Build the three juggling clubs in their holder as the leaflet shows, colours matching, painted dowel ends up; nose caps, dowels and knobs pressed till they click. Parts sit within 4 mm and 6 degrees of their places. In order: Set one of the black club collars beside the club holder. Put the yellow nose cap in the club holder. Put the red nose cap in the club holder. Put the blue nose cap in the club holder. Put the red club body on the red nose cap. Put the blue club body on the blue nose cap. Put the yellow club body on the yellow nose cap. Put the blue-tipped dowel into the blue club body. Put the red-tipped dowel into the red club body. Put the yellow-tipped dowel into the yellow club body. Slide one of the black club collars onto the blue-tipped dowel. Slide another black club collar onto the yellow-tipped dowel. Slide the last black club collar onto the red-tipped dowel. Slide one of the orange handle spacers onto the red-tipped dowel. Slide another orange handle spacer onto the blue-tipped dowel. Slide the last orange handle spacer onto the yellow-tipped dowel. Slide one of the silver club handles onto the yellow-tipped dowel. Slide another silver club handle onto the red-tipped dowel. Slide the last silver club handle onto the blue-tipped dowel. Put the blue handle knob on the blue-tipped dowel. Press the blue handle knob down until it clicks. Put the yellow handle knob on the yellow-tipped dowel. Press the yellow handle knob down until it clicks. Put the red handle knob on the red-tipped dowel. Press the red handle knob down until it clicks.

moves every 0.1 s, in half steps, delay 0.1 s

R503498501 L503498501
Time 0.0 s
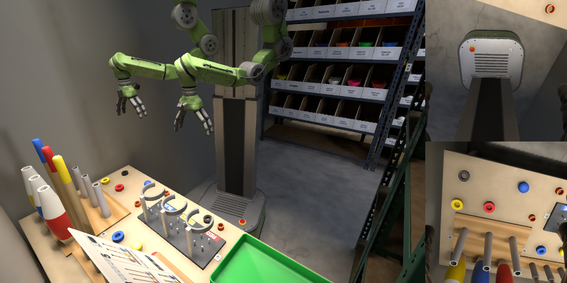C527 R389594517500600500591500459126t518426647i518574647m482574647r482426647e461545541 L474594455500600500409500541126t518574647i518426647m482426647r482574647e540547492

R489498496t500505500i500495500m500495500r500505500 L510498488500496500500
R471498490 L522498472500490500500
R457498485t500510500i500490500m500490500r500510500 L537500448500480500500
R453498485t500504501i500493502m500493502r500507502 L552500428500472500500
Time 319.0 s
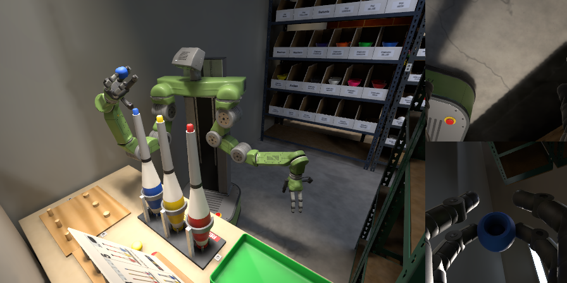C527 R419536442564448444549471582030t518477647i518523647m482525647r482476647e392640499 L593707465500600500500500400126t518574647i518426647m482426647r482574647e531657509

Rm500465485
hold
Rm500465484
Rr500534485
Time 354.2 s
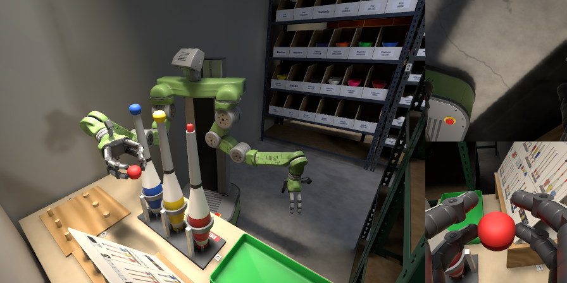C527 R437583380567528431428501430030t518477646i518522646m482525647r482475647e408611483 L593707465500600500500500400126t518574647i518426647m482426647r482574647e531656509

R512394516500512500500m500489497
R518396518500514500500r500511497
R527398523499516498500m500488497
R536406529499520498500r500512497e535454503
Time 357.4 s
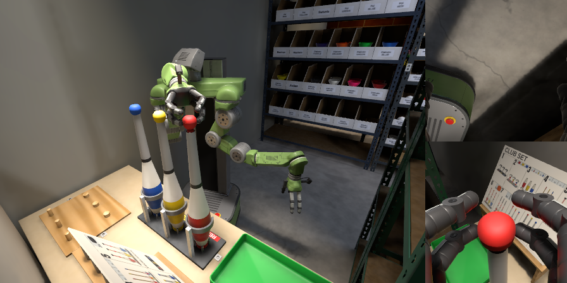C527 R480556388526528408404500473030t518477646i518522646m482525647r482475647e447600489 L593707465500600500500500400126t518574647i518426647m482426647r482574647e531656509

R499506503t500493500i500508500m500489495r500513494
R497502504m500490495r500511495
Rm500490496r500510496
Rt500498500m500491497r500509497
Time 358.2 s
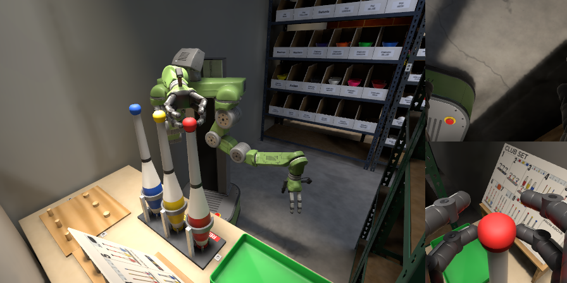C527 R480557388526528408404500473047t518468646i518531646m482526645r482475645e447601490 L593707465500600500500500400126t518574647i518426647m482426647r482574647e531656509

Rm500498500r500501500
Rm500500501r500500501
Rm500501501r500499501
Rm500502500r500499500
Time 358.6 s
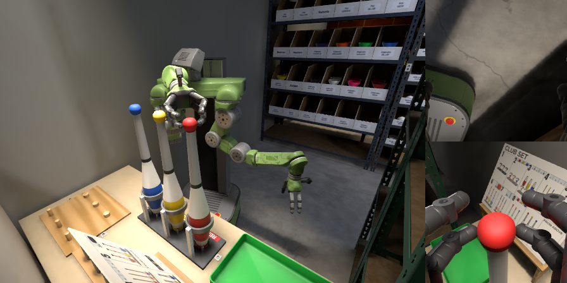C527 R480557388526528408404500473048t518468646i518532646m482527646r482473646e447601490 L593707465500600500500500400126t518574647i518426647m482426647r482574647e531656509

Rm500502500r500498500
Rm500504501r500496501
Rm500504501r500495501
R499496503
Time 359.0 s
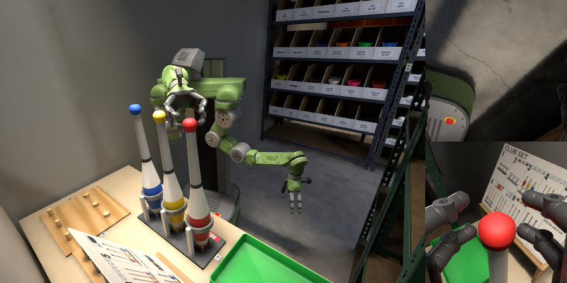C527 R480557388526528408404500473048t518468646i518532646m482530646r482470646e447601490 L593707465500600500500500400126t518574647i518426647m482426647r482574647e531656509

R499482503m500502500
R499470503t500502500i500498500m500497500r500503500
R498466505t500504500i500496500m500496500r500504500
R498470505t500500501i500499500m500499500r500501500
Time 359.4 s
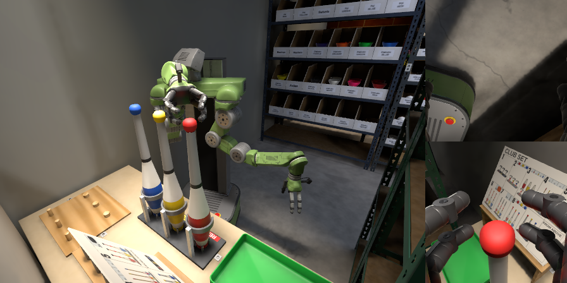C527 R480552388526528408404500473045t518470646i518530646m482530647r482470646e447596489 L593707465500600500500500400126t518574647i518426647m482426647r482574647e531656509

R497482504t500508498i500487497m500488497r500512497
Rt500502500i500498500m500499500r500502500
Rt500507498i500491498m500491498r500509498
R499498503t500513497i500483495m500482495r500518495
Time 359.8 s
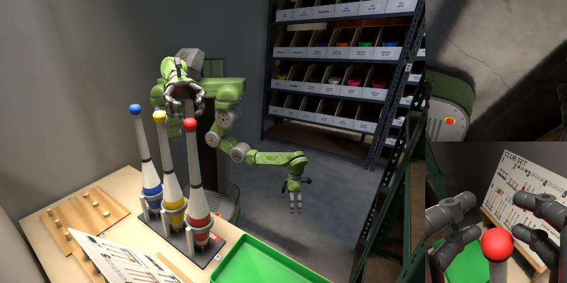C527 R480550388526528408404500473034t518474646i518524645m482524646r482476646e447594489 L593707465500600500500500400126t518574647i518426647m482426647r482574647e531656509

Rt500503501i500498501m500497501r500503501
Rt500501502i500500502m500500502r500500502
Rt500500502i500502503m500502503r500498503
Rm500498501
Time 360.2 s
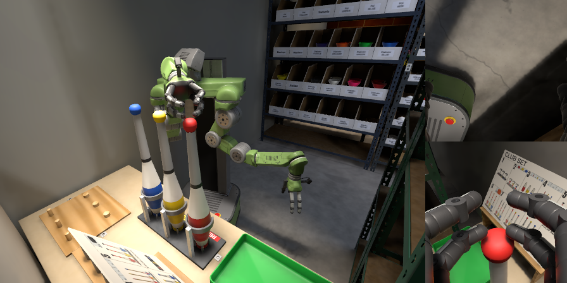C527 R480550388526528408404500473022t518480646i518518646m482518646r482482646e447594489 L593707465500600500500500400126t518574647i518426647m482426647r482574647e531656509

Rt500505501i500497501m500496501r500504501
Rt500504500i500496500m500496500r500504500
Rt500505500i500496500m500495500r500504500
Rt500506500i500495500m500495500r500505500
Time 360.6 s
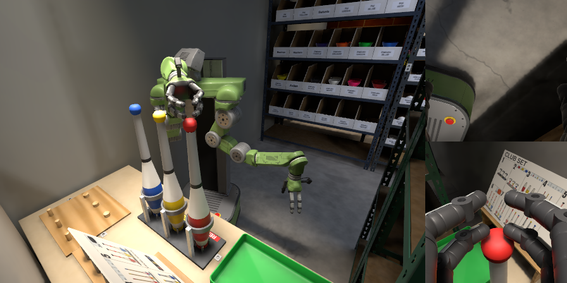C527 R480550388526528408404500473013t519485647i518514646m482513647r482487646e447594489 L593707465500600500500500400126t518574647i518426647m482426647r482574647e531656509

Ri500496500m500497500
Rt500511495i500484493m500484493r500516493
Rt500501500i500499500m500499500r500501500
Ri500502501
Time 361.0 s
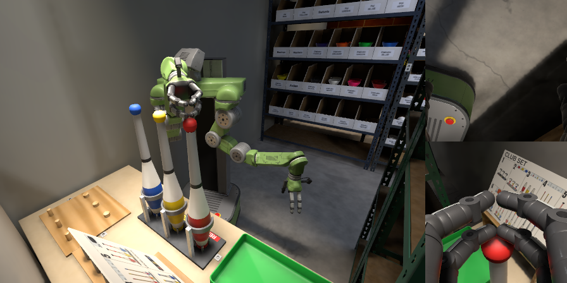C527 R480550388526528408404500473000t519493645i518506644m482506645r482494645e447594489 L593707465500600500500500400126t518574647i518426647m482426647r482574647e531656509

hold
hold
Rm500501500
R499504503
R499508503
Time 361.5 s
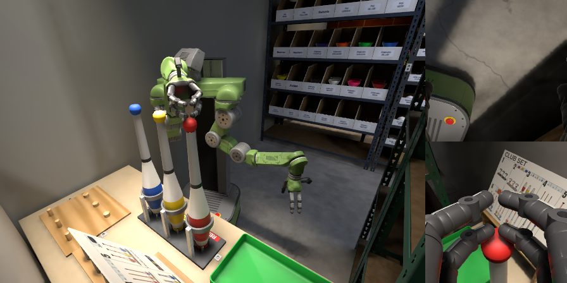C527 R480550388526528408404500473004t519490647i518510646m482510646r482491647e447595489 L593707465500600500500500400126t518574647i518426647m482426647r482574647e531656509

R499510503
R498512501
R499518498
R500522496
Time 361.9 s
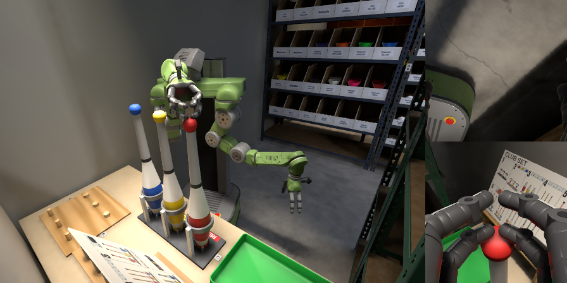C527 R480551389526526407404500473004t519490647i518510646m482510646r482490647e447597489 L593707465500600500500500400126t518574647i518426647m482426647r482574647e531656509

R501524493r500499500
R500528491
R501528493m500501501
R503528492
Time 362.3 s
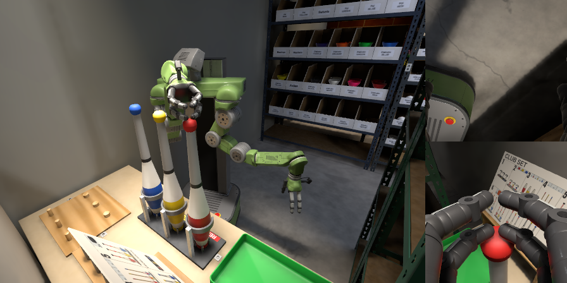C527 R480551389526525407404500473004t519490647i518510646m482510646r482490646e447598489 L593707465500600500500500400126t518574647i518426647m482426647r482574647e531656509

hold
hold
hold
R498502501t500494500i500506501m500507501r500493501
R494478514t500497500i500503501m500506501r500495501
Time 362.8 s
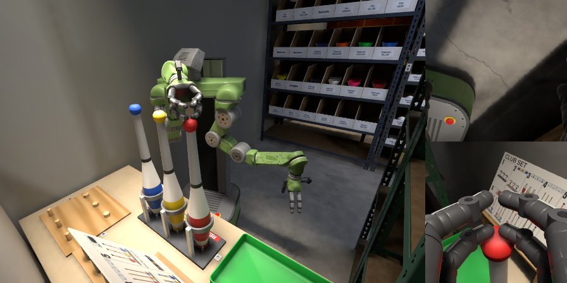C527 R480551389526527407404500473006t519489647i518511646m482511647r482489646e447597489 L593707465500600500500500400126t518574647i518426647m482426647r482574647e531656509

R489452541t500492499i500507500m500511500r500489500
R489434568t500498500i500502500m500504500r500498500
R502436577t500493500i500507500m500505500r500495500
R517444572t500497500i500504500m500501500r500499500
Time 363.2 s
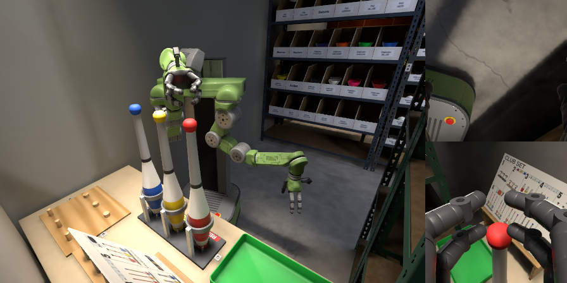C527 R479540400526527408404500473017t519483647i518516647m482519647r482482647e448590494 L593707465500600500500500400126t518574647i518426647m482426647r482574647e531656509

R525450564t500492500i500509500m500506500r500493500
R526460558t500498500i500502500m500501500r500498500
R520468550t500494500i500506500m500506500r500493500
R511474541t500490500i500510500m500510500r500490500
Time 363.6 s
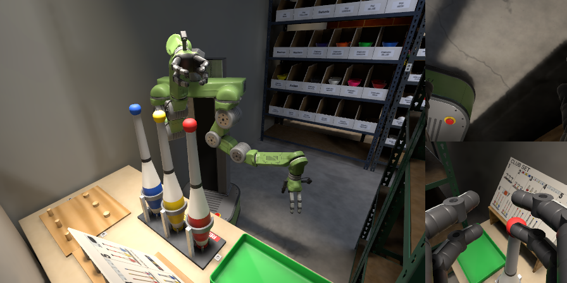C527 R485531413526528408404500473029t519477647i518522647m482522647r482477647e452584499 L593707465500600500500500400126t518574647i518426647m482426647r482574647e531656509

R504486522t500485500i500515500m500516500r500485500
R500494509t500483500i500518500m500518500r500483500
Rt500486500i500515500m500515500r500485500
hold
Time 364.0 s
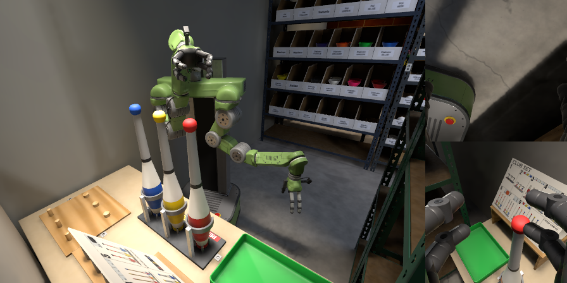C527 R485530415526528408404500473067t519458647i518541647m482541647r482459647e453582501 L593707465500600500500500400126t518574647i518426647m482426647r482574647e531656509

hold
Rt500499500
hold
hold
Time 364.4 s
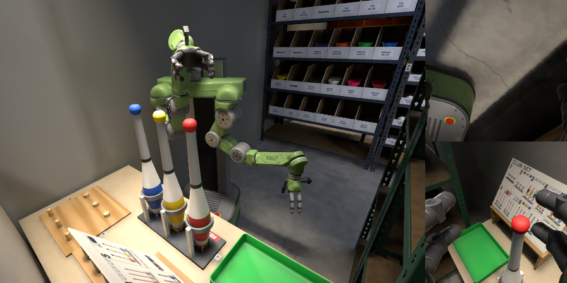C527 R485530415526528408404500473074t519455647i518545647m482545647r482455647e453582501 L593707465500600500500500400126t518574647i518426647m482426647r482574647e531656509

hold
hold
hold
hold
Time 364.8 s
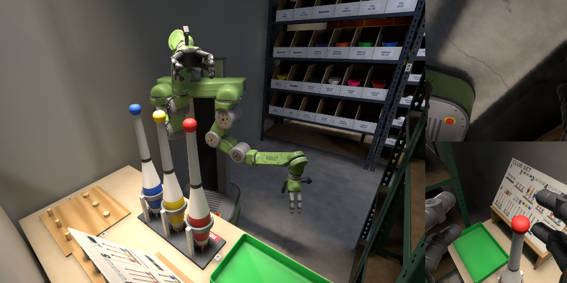C527 R485530415526528408404500473074t519455647i518545647m482545647r482455647e453582501 L593707465500600500500500400126t518574647i518426647m482426647r482574647e531656509

hold
hold
hold
hold
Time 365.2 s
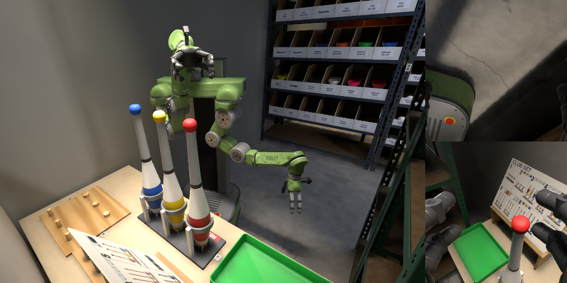C527 R485530415526528408404500473074t519455647i518545647m482545647r482455647e453582501 L593707465500600500500500400126t518574647i518426647m482426647r482574647e531656509

done
